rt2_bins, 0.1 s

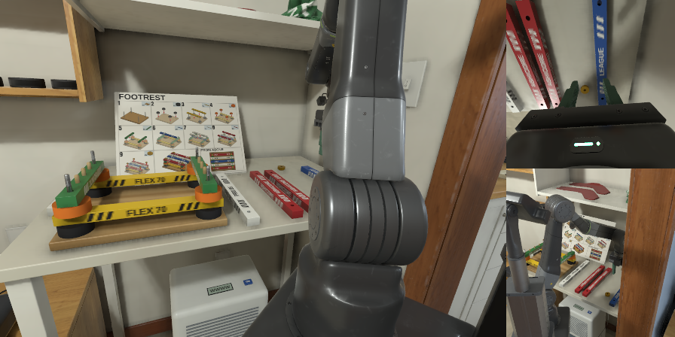R 233 -411 122, 1 1 -100, -56 -83 -1, 46. Base. Camera 12 324 286, 54 -79 -30, -82 -58 4

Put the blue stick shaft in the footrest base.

0 124 122 127 128 128 128 148 128 128 128
